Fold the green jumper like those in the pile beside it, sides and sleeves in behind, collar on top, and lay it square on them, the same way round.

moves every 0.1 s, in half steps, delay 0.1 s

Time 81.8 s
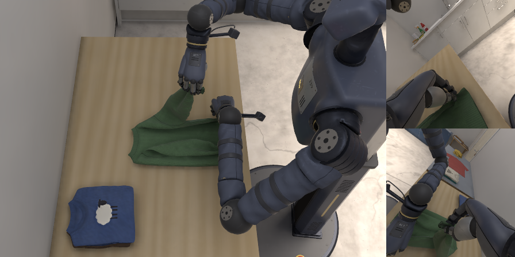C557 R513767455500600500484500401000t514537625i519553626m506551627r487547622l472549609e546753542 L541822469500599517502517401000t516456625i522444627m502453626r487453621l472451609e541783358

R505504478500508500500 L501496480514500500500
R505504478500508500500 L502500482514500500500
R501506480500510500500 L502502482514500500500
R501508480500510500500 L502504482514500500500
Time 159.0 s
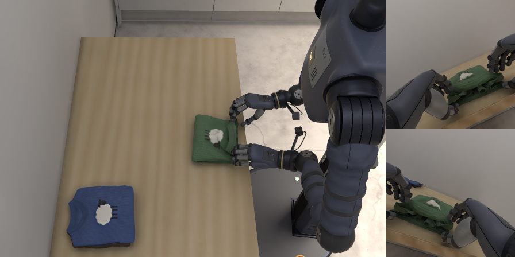C557 R552822466441576474420441510033t515523624i521570625m504571625r487571622l473573609e640757530 L552822431443576531581559502032t515477624i521430625m504430625r488429621l472427609e600768343

R504484499502500492500t500484500i500517500m500516500r500513500l500514500 L504492499499502496500t500514500i500486500m500486500r500487500l501487500
R506476501502500489500i500515500r500513500 L506484494499504491500r500488500
R504472499503500486500r500509500 L504476488499506491500
R502470499503500483500e532484491 L502468482496506491500l500497500
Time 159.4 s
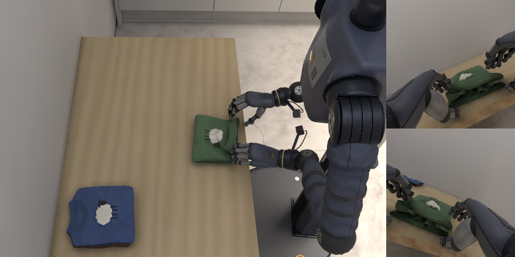C557 R553819466446580475416446509062t515509625i521586625m504585625r487584622l472586609e644755531 L553820431447579532583556500058t515489625i521417625m504417625r487417621l473415609e600766339

R499472498505500482500 L500462474495508489500i500499500
R497480495505500482500 L495464467492512488500
R493486490506498484500 L491468461491514489500
R492490488506498487500 L488472453492512491500e471454442
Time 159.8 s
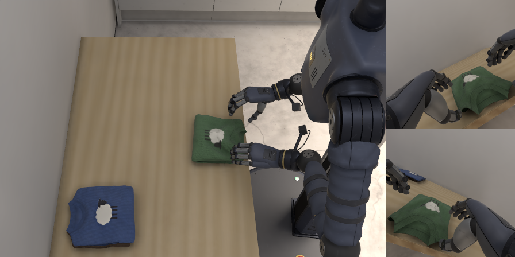C557 R553814465457588478410458507065t515507624i521587625m504586625r487587622l472587609e648754529 L553812425456584531587548491060t515491624i521416625m504416625r487416621l473413609e597759328

R493492486506500487500e490512492 L488472448492512491500
R493492486506500487500e488514489 L488474446492512491500
R493492483504500488500 L487474444493510493500
R493494483504500488500 L485476445493510493500
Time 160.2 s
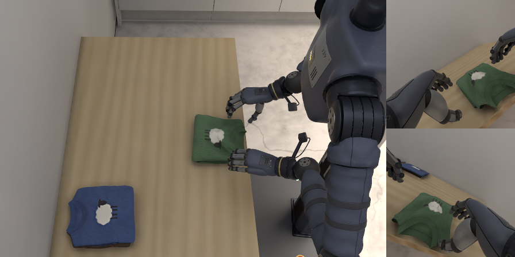C557 R552812462466592481406467505065t515507624i521587625m504586625r487587622l472587609e645757527 L551807413465589529589541481060t515491624i521416625m504416625r487416621l473413609e591746316

R493496483504500488500 L484476446493510493500
R492496484505500489500 L483476444493510493500
R491496482507498488500 L484478443493510493500
R491496482506498487500 L484478446490512492500
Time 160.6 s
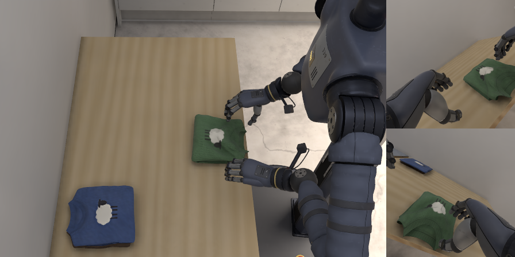C557 R551811458475595484403475504065t515507624i521587625m504586625r487587622l472587609e640761524 L547801401473592527589535471060t515491624i521416625m504416625r487416621l473413609e587730306

R491496479505500485500 L482480447490512492500
R491500475506502484500 L481480446494510494500
R491504468507502486500 L481482446496508498500
R490508466507502486500 L478482445496508498500
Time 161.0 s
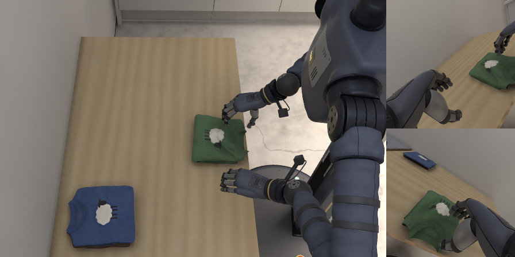C557 R549811453486598489401486503065t515507624i521587625m504586625r487587622l472587609e635766517 L544797389479595523588529462060t515491624i521416625m504416625r487416621l473413609e585713300

R490512466507502486500 L478484445494506499500
R491516468509502485500 L479486449494506499500
R491518475508502483500 L479490454496508498500
R496526486505502489500e478512478 L480496458
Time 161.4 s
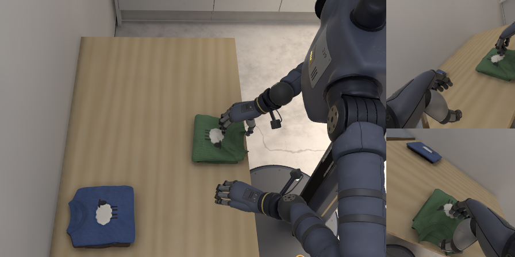C557 R547814446497600495400497504065t515507624i521587625m504586625r487587622l473587609e629771505 L539794377482596521586526456060t515491624i521416625m504416625r487416621l473413609e585700298

R501532497 L480500463498502501500
R506528501 L489500476
R507522503 L495498489
R506512501
